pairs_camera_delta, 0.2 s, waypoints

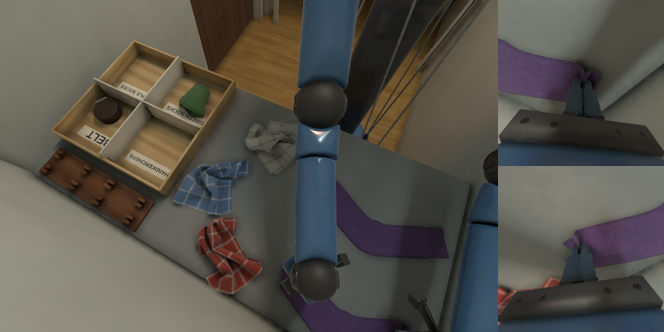R 122 286 643, 2 40 92, 55 77 -34, 4. L 359 406 585, 4 44 90, 100 3 -5, 6. Base. Camera 731, -4 -37 -93

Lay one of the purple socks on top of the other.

R: position x=-1 y=-6 z=-15 rotation rx=-0.9 ry=-0.6 rz=+0.3 grip=-2 | L: position x=+0 y=-7 z=-14 rotation rx=-0.7 ry=-0.2 rz=+0.1 grip=-5 | base forward=+0 left=+0 turn_left=+0.0
